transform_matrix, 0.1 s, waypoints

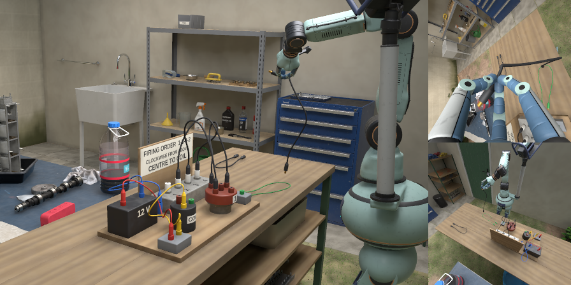R 407 -81 1323, 40 -65 -65, -33 55 -76, 0, tips 0 -14 148, 5 2 149, -5 2 149. Base. Camera -282 1692 1491, 48 -85 -24, -87 -50 3
matrix: -0.857 -0.331 0.395 0.407 -0.516 0.554 -0.653 -0.081 -0.003 -0.764 -0.646 1.323; gripper: 0.000; thumb: 0.000 -0.014 0.148; index: 0.005 0.002 0.149; middle: -0.005 0.002 0.149
base: 0.000 0.000 0.000

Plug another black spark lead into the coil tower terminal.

matrix: -0.683 -0.501 0.532 0.397 -0.716 0.310 -0.626 -0.038 0.148 -0.808 -0.570 1.329; gripper: 0.028; thumb: 0.000 0.009 0.135; index: -0.024 -0.014 0.126; middle: 0.024 -0.014 0.126
